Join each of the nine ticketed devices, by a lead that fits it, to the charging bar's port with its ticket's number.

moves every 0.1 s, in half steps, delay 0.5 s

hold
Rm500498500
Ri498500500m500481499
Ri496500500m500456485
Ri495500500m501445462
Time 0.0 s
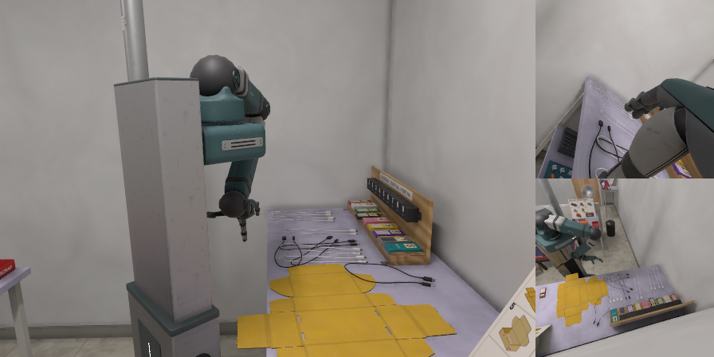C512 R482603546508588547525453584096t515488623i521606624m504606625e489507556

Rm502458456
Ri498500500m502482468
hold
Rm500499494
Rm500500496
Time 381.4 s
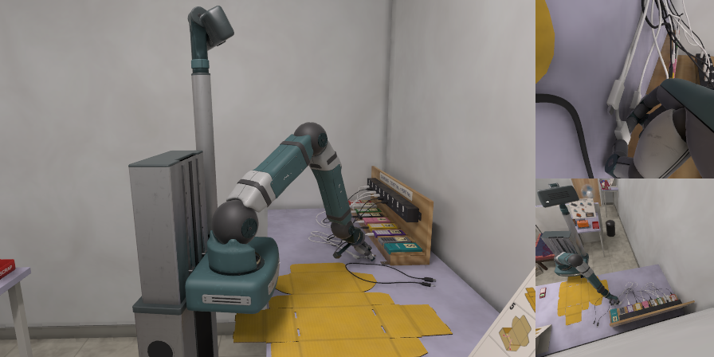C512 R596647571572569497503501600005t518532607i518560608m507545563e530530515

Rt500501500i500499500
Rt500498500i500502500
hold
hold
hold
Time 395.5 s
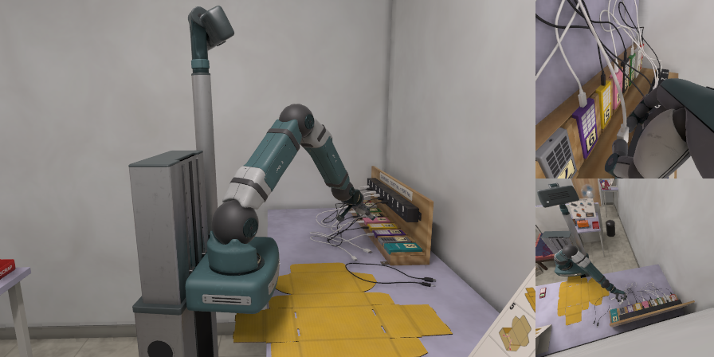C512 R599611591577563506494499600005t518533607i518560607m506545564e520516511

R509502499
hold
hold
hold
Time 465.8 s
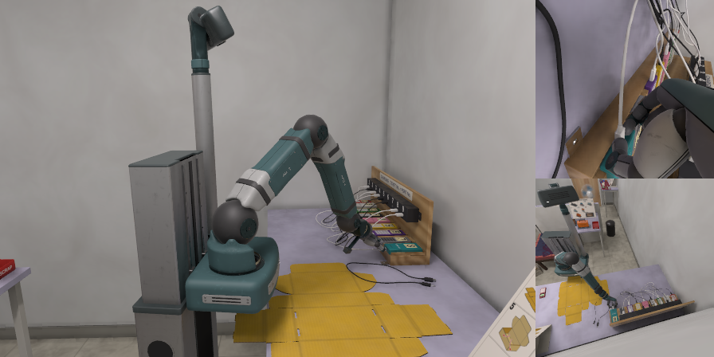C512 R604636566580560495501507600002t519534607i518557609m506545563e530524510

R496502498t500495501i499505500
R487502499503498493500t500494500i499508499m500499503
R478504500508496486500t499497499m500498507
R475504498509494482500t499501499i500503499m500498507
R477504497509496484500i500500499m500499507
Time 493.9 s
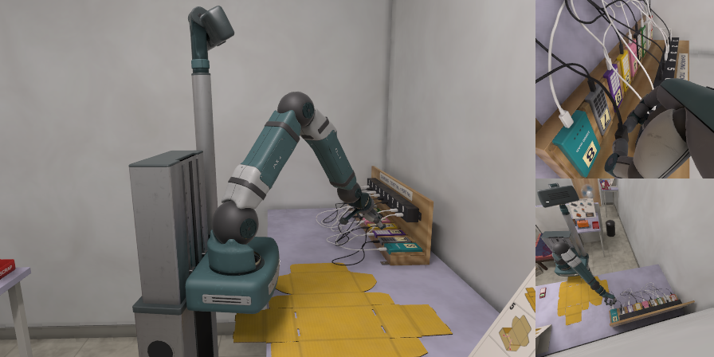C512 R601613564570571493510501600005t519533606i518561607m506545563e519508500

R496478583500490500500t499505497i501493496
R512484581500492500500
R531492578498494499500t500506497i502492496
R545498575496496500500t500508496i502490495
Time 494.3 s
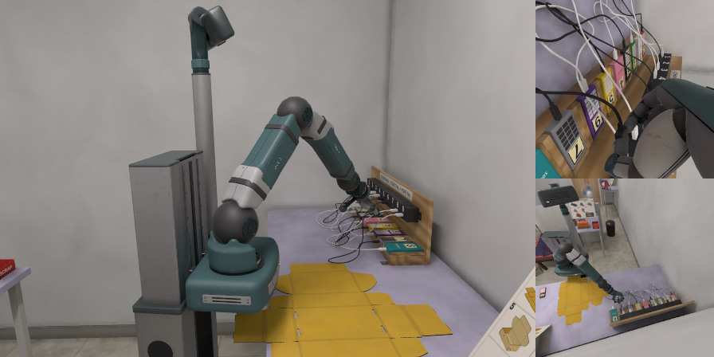C512 R601607583570571498502501600005t518533606i518561607m506545563e519512506

R547500565496498500500t500510494i502488493
R540500551t500512493i502487492
R524500531498498499500t501514492i503485491
R510500513t502516491i504483490
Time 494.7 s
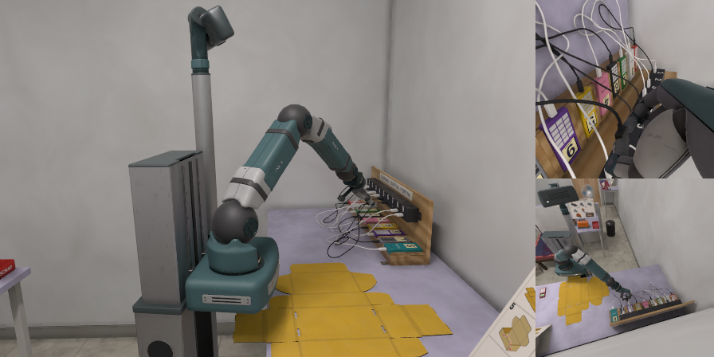C512 R601603601570571503495502600005t518533606i518561607m506545563e520517513

Rt501514492i503485491
R500498500503500499500t501510495i501488494m500501499
Rt500506497i502492496
Rt500505497i501493496
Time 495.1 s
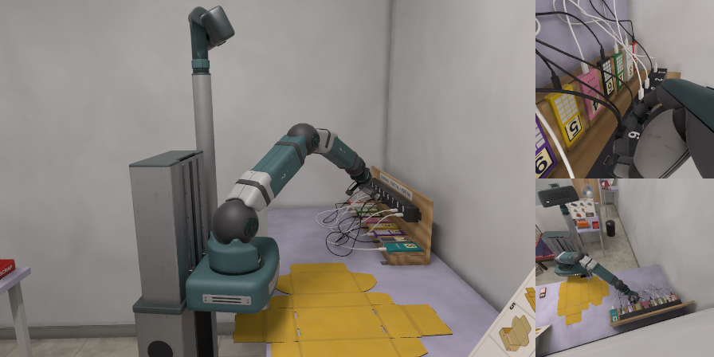C512 R611603615570572502493505600005t518533606i518561607m506545563e526531521

hold
hold
hold
hold
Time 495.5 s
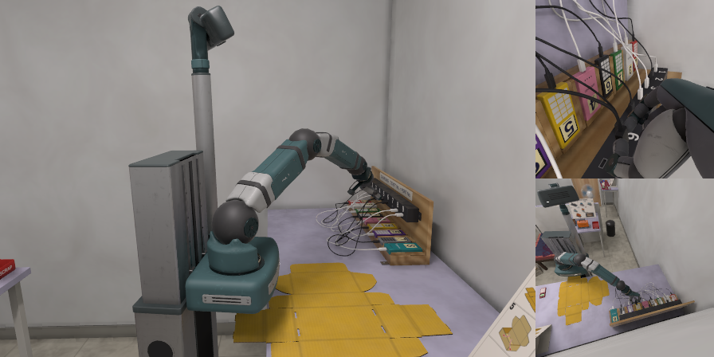C512 R612603616570571502492505600005t518533606i518561608m506545563e527534522

hold
R508520497503506503500
R517538496508510506500
R525540497510510506500
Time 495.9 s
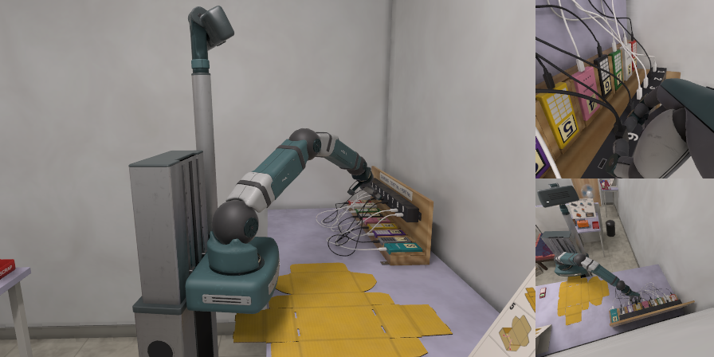C512 R612603616570571502492505600005t518533606i518561608m506546562e527534522

R529532499509510504500
R529518499506506502500
R525506497502504501500
R514500497
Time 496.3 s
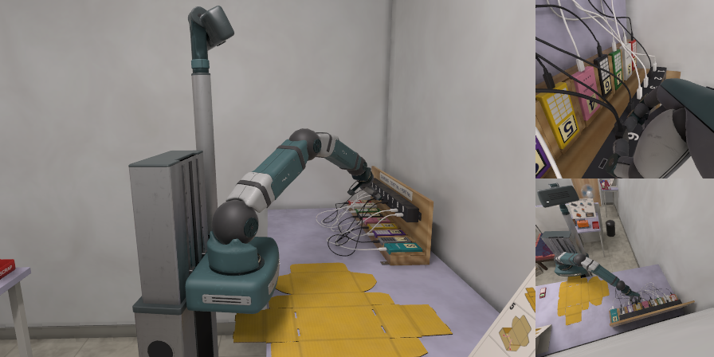C512 R613604616569572502494504600006t518533606i518561608m506546562e527535523

R504498500
hold
hold
hold
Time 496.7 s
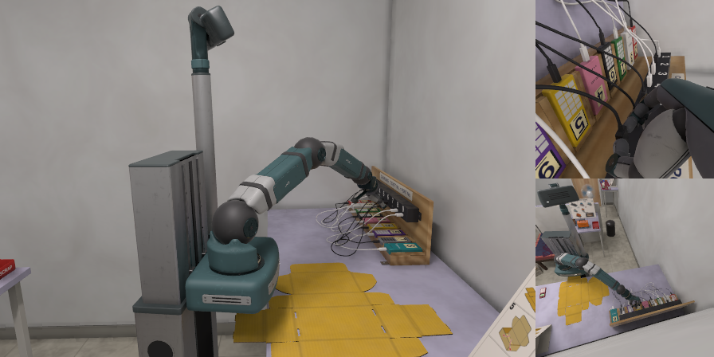C512 R619611616567574501501498600006t518533606i518561608m506546562e531541524

hold
hold
hold
hold
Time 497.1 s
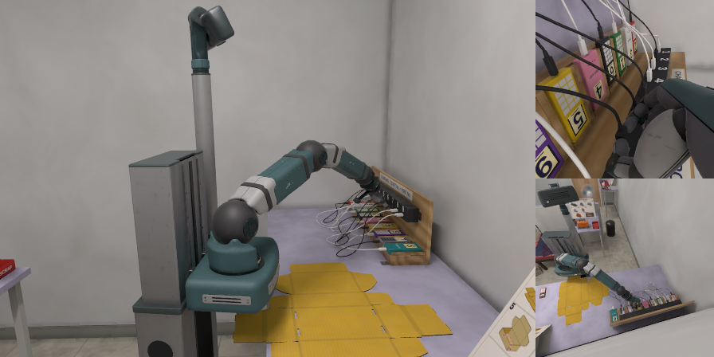C512 R620611616567574501502498600006t518533606i518561608m506546562e532543524

hold
hold
R506498500497500501500t500506496i502491495m500499501
R513498501494498500500t500508495i502490494
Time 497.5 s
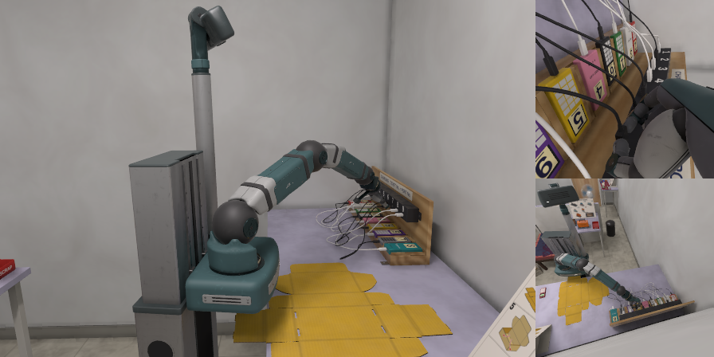C512 R620611616567574501502498600006t518533606i518561608m506546562e532543524

R515500500t501511495i503487494
R513498499
R509498499500502500500t501512494i502486493
Rt501515493i501484491
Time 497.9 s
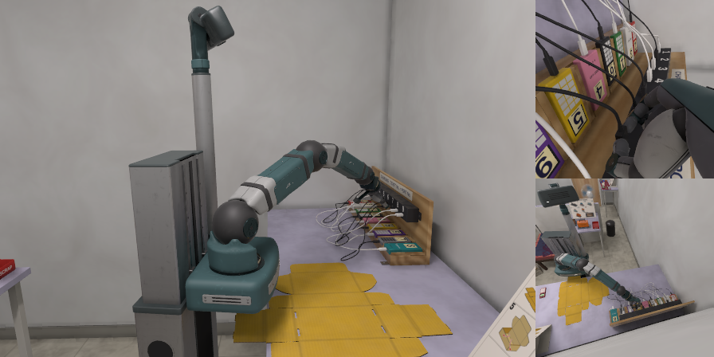C512 R620611616567574501502498600006t518533606i518561608m506546562e532543524

Rt501518490i501482489
Rt502520488i504480486
Rt502522486i505478484
Rt503525484i505476482
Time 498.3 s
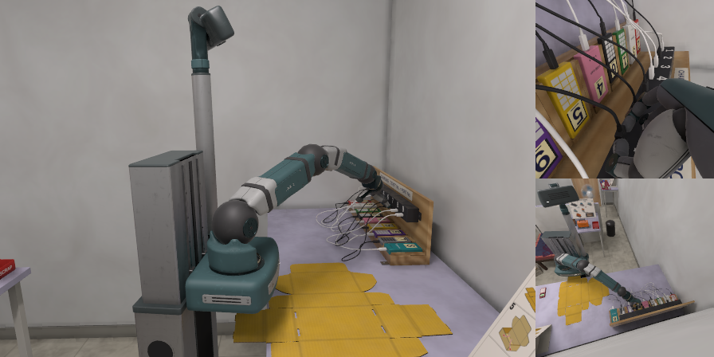C512 R623611616567574499501501600005t518533606i521560608m506545563e533546524

hold
R507502499
R509502499
R512502498
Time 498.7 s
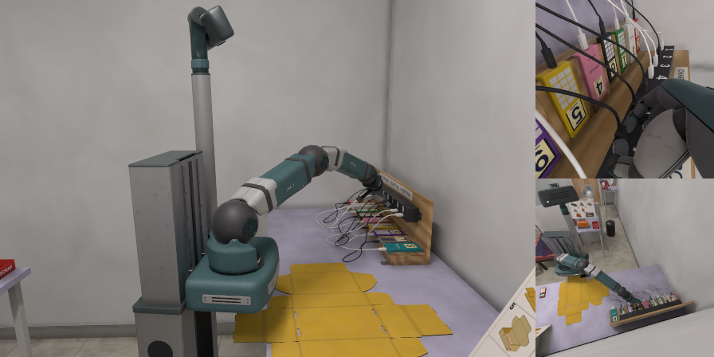C512 R623611616567574499501501600005t518533606i518560608m506545563e533547524

R513504499
R512504498
hold
R512504496502502501500
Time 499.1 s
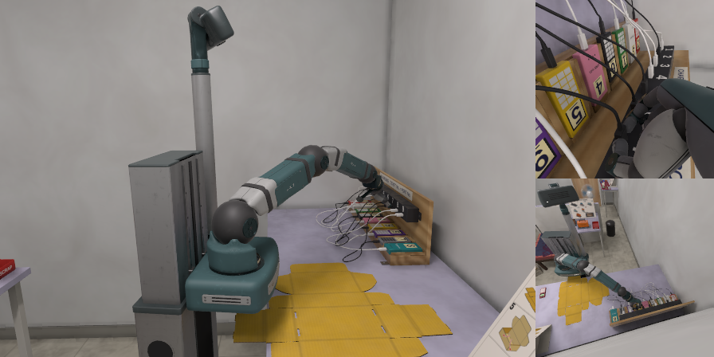C512 R623611616567574499501501600005t519533606i518560608m506545563e533547524

hold
hold
R505502498500500500500t501520489i504480487
R501500498t500508496i501491496
